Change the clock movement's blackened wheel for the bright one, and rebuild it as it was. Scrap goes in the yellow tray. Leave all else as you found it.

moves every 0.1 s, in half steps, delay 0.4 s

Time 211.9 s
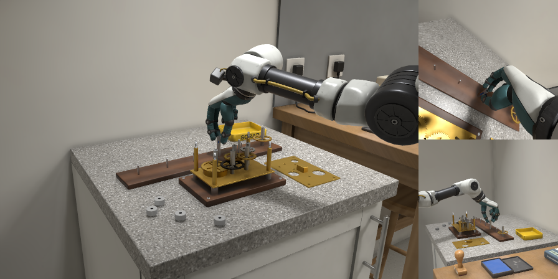C519 R508579470493600500445496583017t515531624i524562625m506562625r490541563l478540556e576538387

R500460497
Rl501499501
R500488497
hold
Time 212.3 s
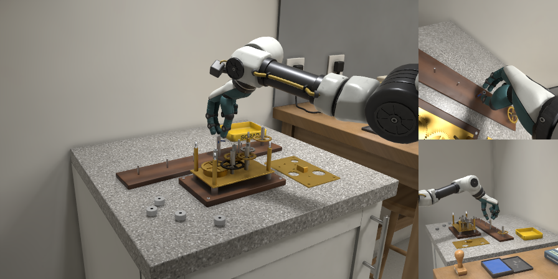C519 R508573470493600500445496583016t515531624i524561625m506562626r490541565l478540558e576537388

hold
R504472495
R508452487502496499500
R524452455504486499500
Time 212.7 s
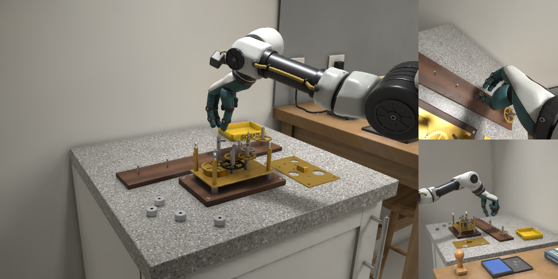C519 R508570470493600500445496583016t515532624i524561625m506562626r490540566l479539559e576536388

R542476419506476498500
R559494392507470500500
R563496386507468500500
R556498397506470501500
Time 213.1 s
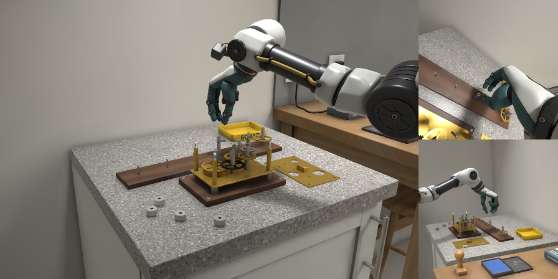C519 R510564467494600501442495581016t515532624i524561625m506562626r490540566l479539559e579537389

R539498421503476500500
R522500452502486499500
hold
hold
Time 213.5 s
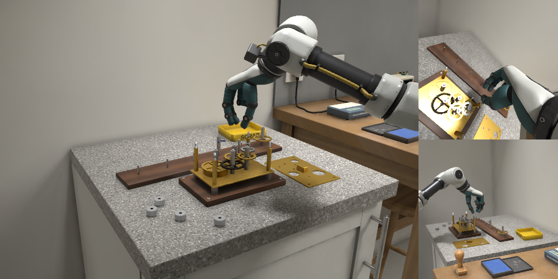C519 R521563448493600506428491568016t515532624i524561625m506562626r490540566l479539559e604543386

hold
R499496498
R499502498
R499516498500500503500
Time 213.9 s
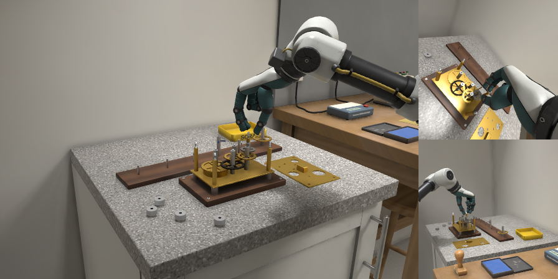C519 R524563442493600506423491564016t515532624i524561625m506562626r490540566l479539559e612543385

R499530498
R500534497
R500530497t500504500i500495500m500494500
R499526498
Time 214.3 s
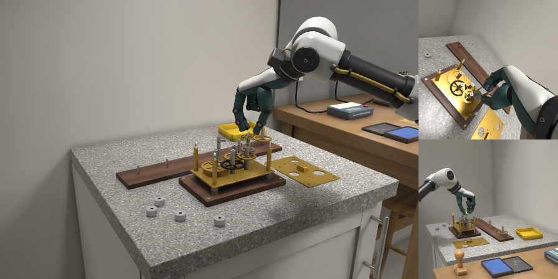C519 R524565442493600506423491564016t515532624i524561625m506562626r490540566l479539559e611543385

R498520497t500504500i500494500m500494499
Rt499504500i500494500m500494499
Rt499504500i499500500m500495500
Rt500501500i499498499m501500500
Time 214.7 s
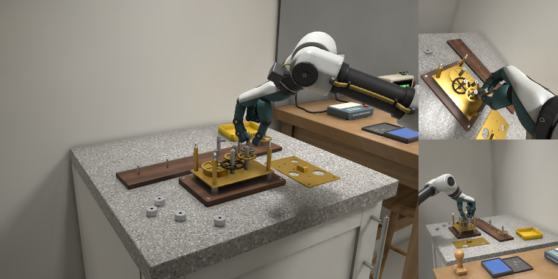C519 R524571442492600506423490564009t516534624i524558626m506558626r490540566l479539559e612545382

Rt500504498i499496498m500499498r500500499l500500499
Rm500499498r500500497l500500497
Rt500505499i499495499m500497499
Rt501504499r500500497
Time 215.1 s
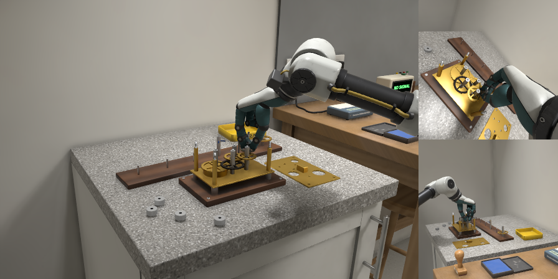C519 R524573442492600506424490564003t515537625i524556626m506554626r490540566l479539559e611546381

Rr500500497l501501498
Ri499495499l501501498
R500482497i499495498r500501498l500501498
R500466497r500501498
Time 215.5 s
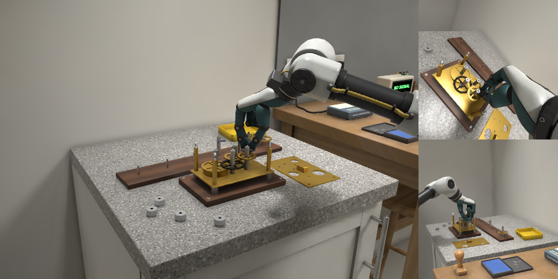C519 R524573442492600506424490564001t515538624i524555626m506553625r490540563l479539557e611546381

R499452498t501504499l500500499
R502448499r500501498
R500444497
R497442500t501505499
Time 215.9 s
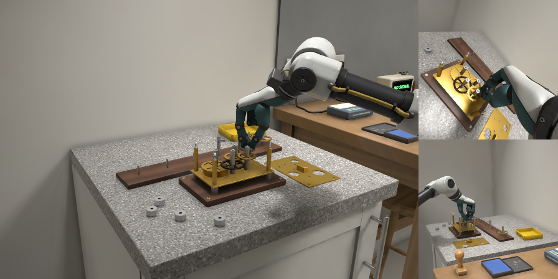C519 R524570442492600506423490564000t515539624i524554626m506553625r490541560l478541554e612545382

R477440509500504500500
R451444524500508500500
R421462538500514500500
R401484548500518500500
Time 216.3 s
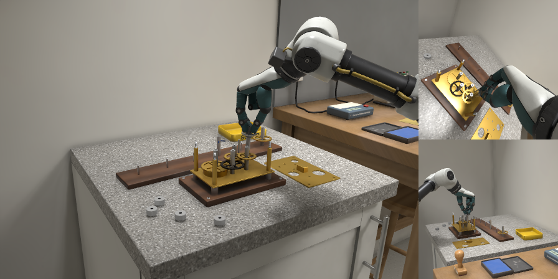C519 R524561442492600506424490564000t515538624i524554625m506553625r490542559l478540554e612542387

R395504550500520500500
R398520548502518499500
R428538534502514499500
R460552517
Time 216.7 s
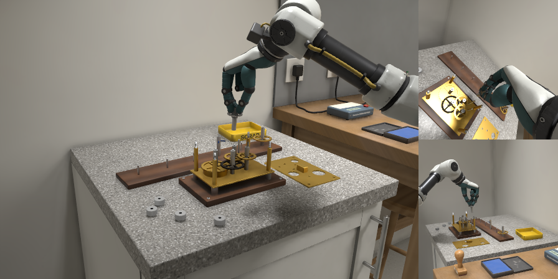C519 R511553449492600506429490570000t515538624i524554625m506553625r490542559l478540554e589543385

R489542506
hold
hold
hold
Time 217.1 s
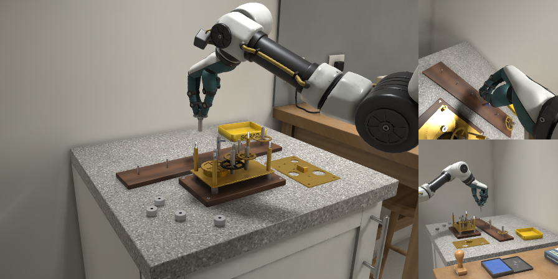C519 R496560456494600506436491576000t515538624i524554626m506553625r490542559l478540554e569539382

hold
R490510507
R485524516
R485536516
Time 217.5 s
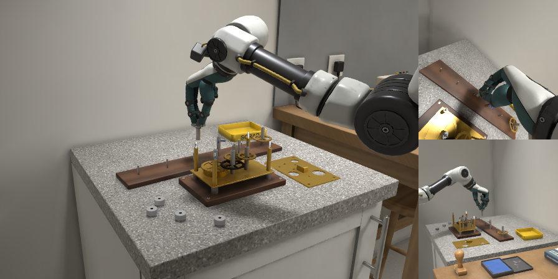C519 R496563457494600507436491576000t515538624i524554625m506553625r490542559l478540554e569540381

R493538508
R497534500
R502526496
R502512496
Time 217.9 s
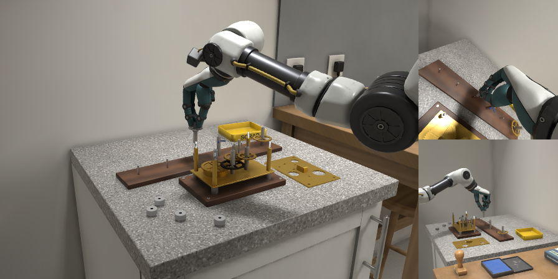C519 R494567459494600507436491576000t515538624i524554625m506553625r490542559l478540554e567538381

hold
hold
R500496497
hold
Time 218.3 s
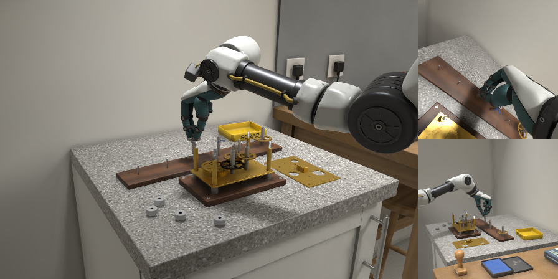C519 R493573459494600507436491576000t515538624i524554625m506553625r490542559l478540554e567539380

R499504498
R500518500t502505498l500501499
R500526500t501503499i499498499m500499500
R502518499t500499500i500499500m500499500l500500501
R502506499t500498500i500502500m500502500l500499501
Rt500496500i500504500m500505500
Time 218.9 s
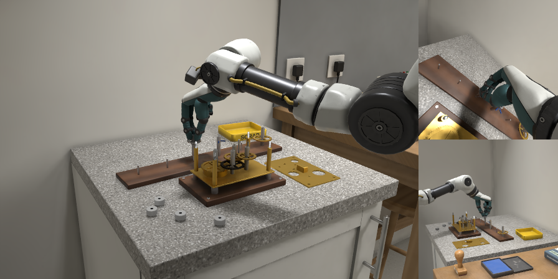C519 R493575460493600507436491576000t515538624i524554626m506553625r490542558l478541553e566539380

Rt500494500i500507500m500509500r500500502l500500501
R500496497t500493500i499507499m500508500r500498503l501499503
Rt500497500i499504499r500497504l501499504
Ri500501500m500501500r500498503l501499504
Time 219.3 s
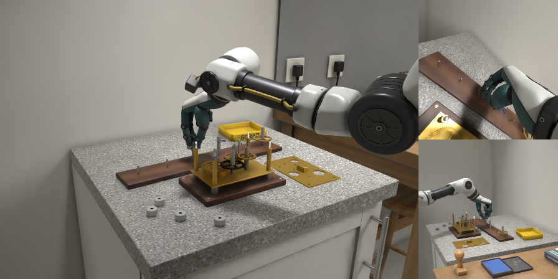C519 R493578460494600507436491576005t515536624i524556626m506554625r490542558l478540554e566539380

Rt500501500r500500502l500500502
Rr500500502l500500502
R500494497i500499500r500500502
Rr500500502
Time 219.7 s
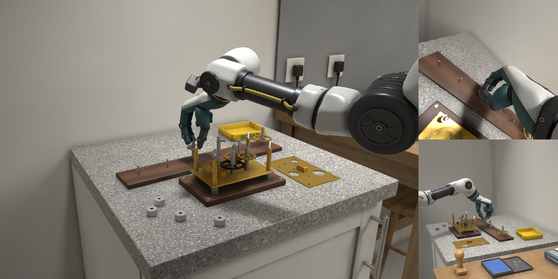C519 R493578460494600507436491576017t515531624i524562625m506562625r490539563l479539558e566539380

Rr500501501
Rr500501501
hold
R502492496
R502480496
R500464497
R500454497
R500452497
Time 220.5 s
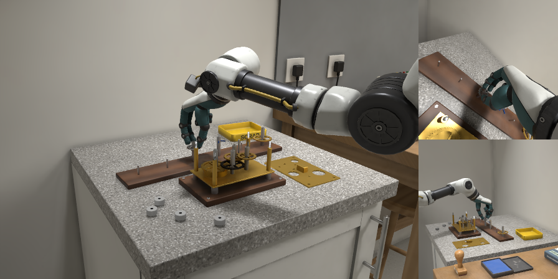C519 R493578460494600507436491576015t515532624i524561625m506562625r490540566l479539560e566539380

R502468496
hold
hold
R500496497
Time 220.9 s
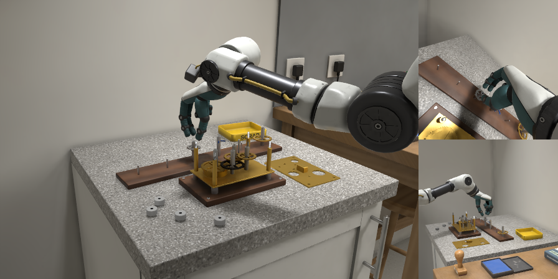C519 R493571460493600507436490576015t515532624i524561625m506562625r490540566l479539560e566538381

hold
R500484497
R502466496
R518456484500500500500
R548468457
R574486435
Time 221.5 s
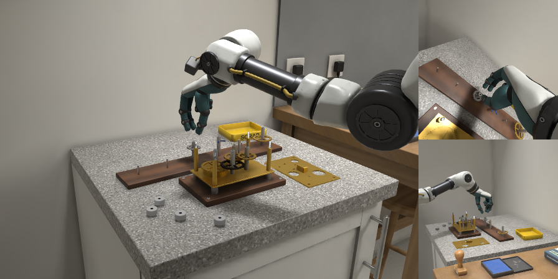C519 R493569460494600507436491576015t515532624i524561625m506562625r490540566l479539560e566538381

R589494425
R590496423
R589498422
R578498430
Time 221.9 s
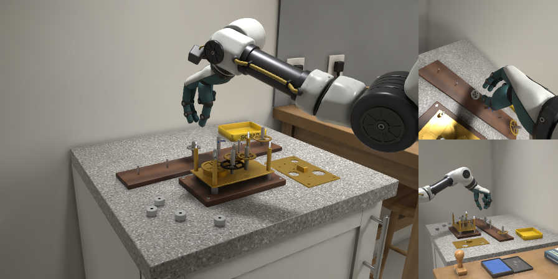C519 R498564456494600507436491576015t515532624i524561625m506562625r490540566l479539560e575543380

R563498444499500498500
R541498462
R520498480
hold
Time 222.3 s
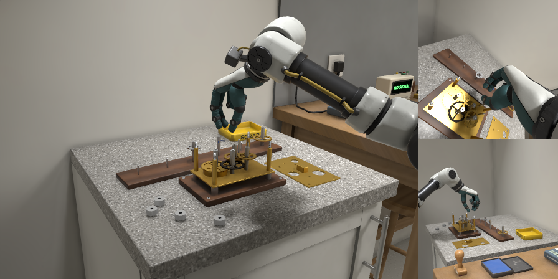C519 R515563442493600507436490576015t515532624i524561625m506562625r490540566l479539560e596550377

hold
hold
hold
hold
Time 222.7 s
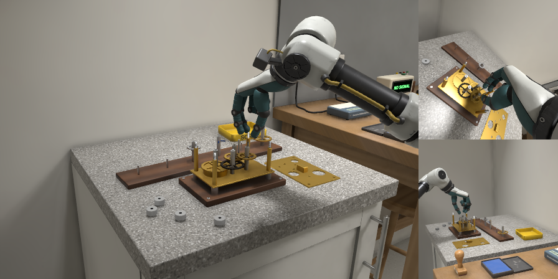C519 R523563436494600507436491576015t515532624i524561625m506562625r490540566l479539560e604550376

R500498500
hold
hold
hold
R498512497
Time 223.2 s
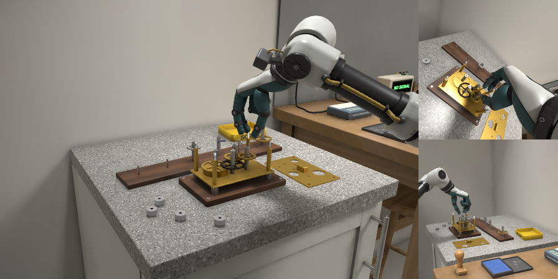C519 R523563436494600507436491576015t515532624i524561625m506562625r490540566l479539560e604550376

R498526497
R499536496501500502500
R500532497t500504500i500495500m500496500
R500530497
R499524498t500504500i500495500m500496500
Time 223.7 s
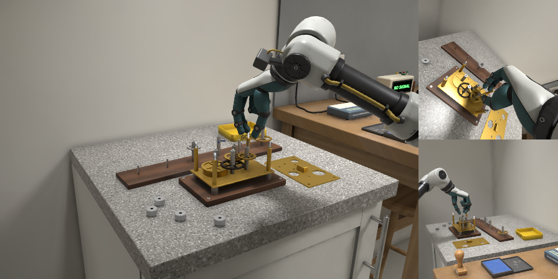C519 R522565436494600507436491576015t515532624i524561625m506562625r490540566l479539560e604551375

R499516498t500504500i500495500m500496500
Ri499500500m500496500
R500498497t500503500m500495500
Rt500499500m500495500
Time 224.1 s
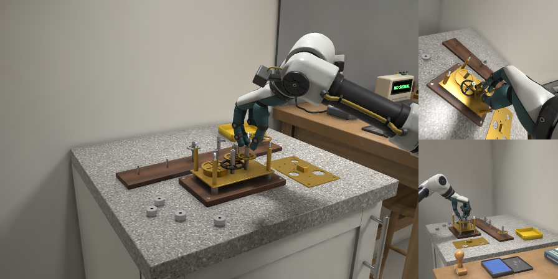C519 R522572436493600507436490576008t515535624i524557625m506558625r490540566l479539560e605552372

Rt500503499i500495499m500500499
Rt500506498i499493498m500500498r500500497l500500497
Rt500505499i499494499m500500499l501500497
Rt501503499i499497499r500500497
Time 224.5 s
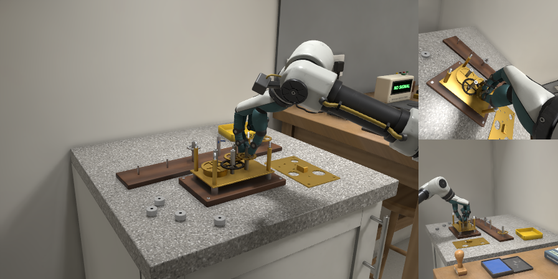C519 R522573436493600507436490576003t515537624i523557626m506554626r490540566l479539560e605552372

Rr500500497l500501498
R499488498m500498499r500501498
R499472498l500501498
R499456498
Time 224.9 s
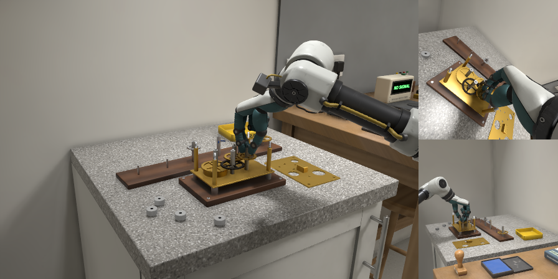C519 R522573436493600507436490576002t514538624i524555626m506554625r490540563l479539557e605552372

R500448497
R500446497
R500442497m499500500r499500499
R500438513502502499500
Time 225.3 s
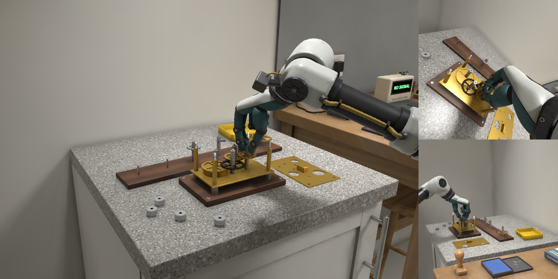C519 R522571436493600507436490576002t515538624i524555626m506553624r490541561l479540555e605552373

R501440539500506500500
R501452572500510500500
R502474600499514498500
R501490616500518500500
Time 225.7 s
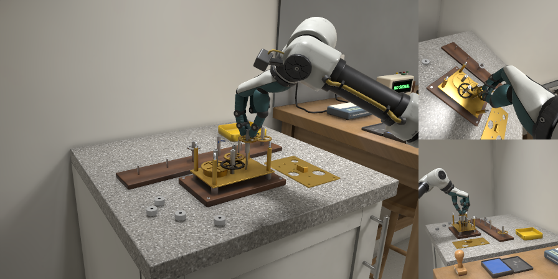C519 R522561436493599507436490576002t515538624i524555626m506553624r490541560l479541554e604549378

R502496620500518500500
R504502619503518500500
R504512614503518500500
R503532592503516500500t502504499i499496499m501500500
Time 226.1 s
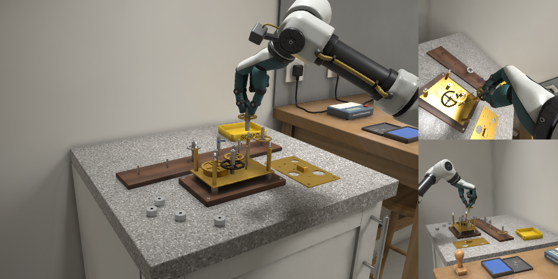C519 R523554451494600507441491580002t515538624i524555626m505553624r490541560l478541554e599541388

R502548556t502505499i499495499
R499548523502504499500t502506499m500499500r500501499l500500499
R501528504i499495498m500499500
Rt501503499i499496498
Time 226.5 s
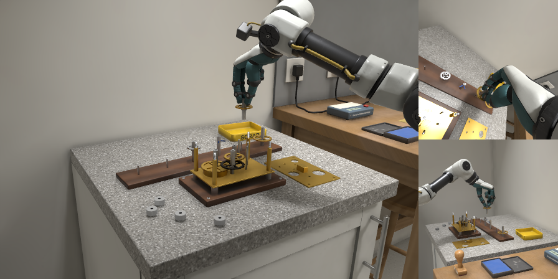C519 R523555474495600508452491587002t515538624i524555626m506553624r490541560l478541554e589535394

Rl501500500
hold
Rt501504499m500501500r500500501l501500501
hold
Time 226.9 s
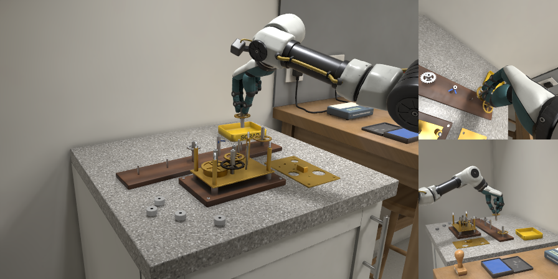C519 R523563479496600508454491588001t515538624i524555626m506553625r490542559l478541554e587535393

R500504497
R500520497497500500500
R500534497
R500538497
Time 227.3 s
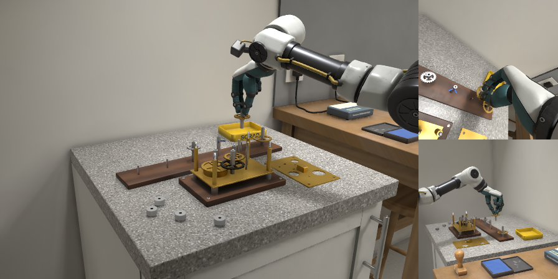C519 R523563479496600508454491588002t515538624i524555625m506554625r490542560l479541554e587535393

R500534497
R502528496
R500518497
R502508496
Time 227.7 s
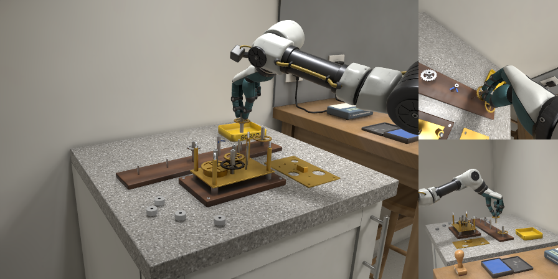C519 R523568479496600507454492588002t515538624i524555625m506554625r490542560l479541554e586536392

hold
hold
hold
hold
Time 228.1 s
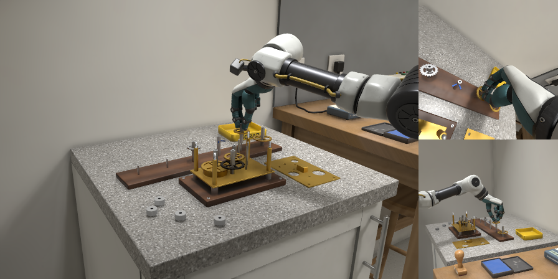C519 R523574479496600507454492588002t515538624i524555625m506554625r490542560l479541554e586537391

hold
R500494497
R500492497
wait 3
R502512499
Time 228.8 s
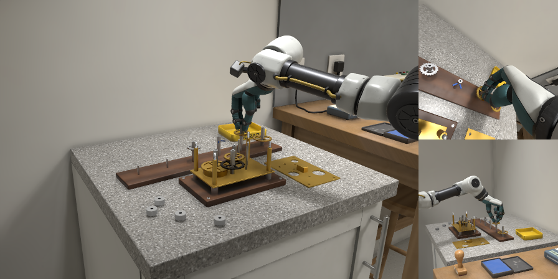C519 R523574479496600507454492588002t515538624i524555625m506554625r490542560l479541554e586537391

R502526499t501503499i499497499m500499500
R502526499t500501500i500499500
R502512499t500499500i500501500m500501500
R500500497t500497500i500503500m500504500
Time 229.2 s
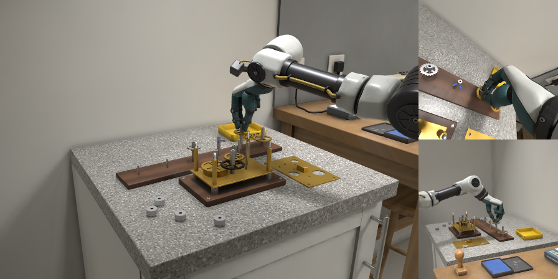C519 R523573479496600507454492588002t515538624i524555625m506554625r490542560l479541554e586537391

Rt500495500i500505500m500506500
Rt500495500i500506500m500506500r500500502l500500502
Rt500497500i500504500l500498503
Rr500500502
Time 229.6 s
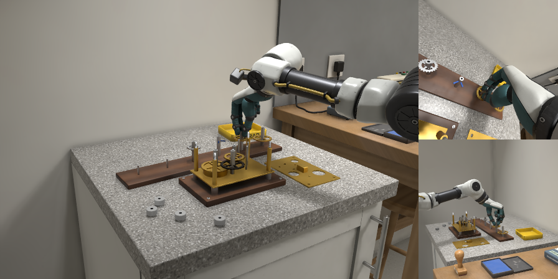C519 R523578480496600507454492588004t515537624i524556626m506555625r490542560l479541554e585538390

R500488497r500500502l500499503
R500472497r500500502
R500456497r500500502
R502450496
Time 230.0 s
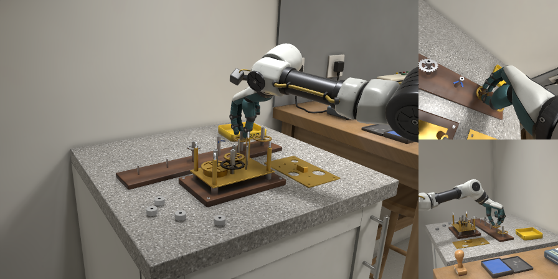C519 R523578479496600507454492588015t514532624i524562626m506561625r490542562l478539557e585538390

R502458496r500499501
Rr500499501
R500490497
hold
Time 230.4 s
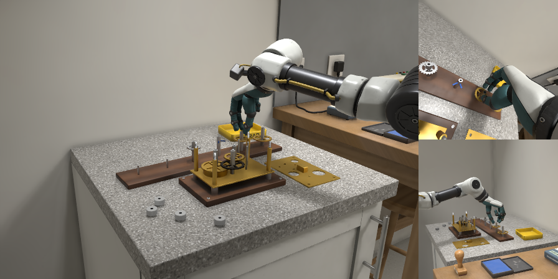C519 R523573479496600507454492588015t515532624i524562626m506561625r490541565l478539559e586537391

hold
R501474494
R499454486500498500500
R492456452500492500500
R485476412500486500500
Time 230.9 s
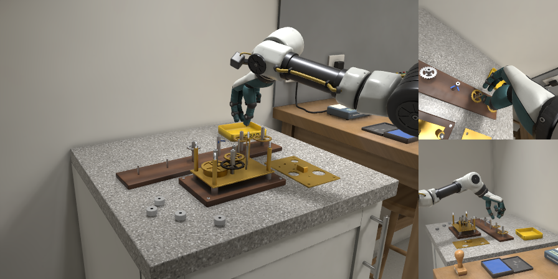C519 R523570479496600507454492588015t515532624i524562626m506561625r490541566l478539559e586536392

R479492381500482500500
R478494372501482502500
R476498373501482502500
R478498379500482500500
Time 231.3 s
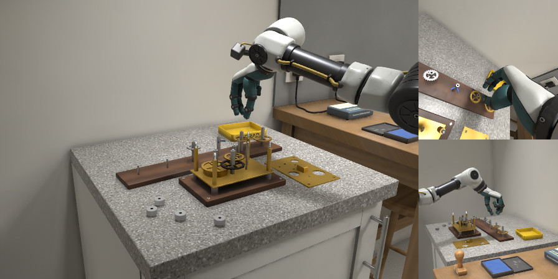C519 R522564474496600507451492587015t515532624i524562626m506561625r490541566l478539559e590538391

R480498395500484500500
R485498422500488500500
R491498454500492500500
hold
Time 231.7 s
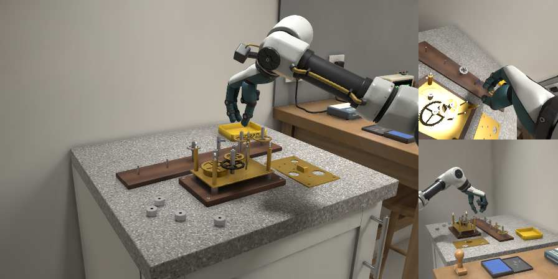C519 R518563451494600508442490581015t515532624i524562626m506561625r490541566l478539559e595547380

hold
hold
hold
hold
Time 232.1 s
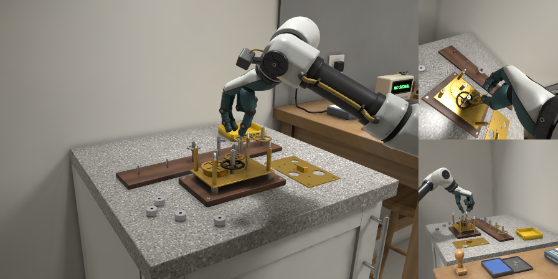C519 R516563438494600508436490576015t515532624i524562626m506561625r490541566l478539559e595551374

R498498497
hold
hold
hold
R499512498
